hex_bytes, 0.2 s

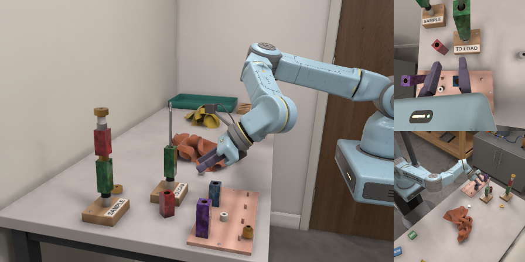R 24 287 715, -78 62 7, 9 0 100, 36. Base. Camera 399, 1 29 96, 100 -3 0

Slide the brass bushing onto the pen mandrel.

6F56C774C94D7EA6F881B800800800
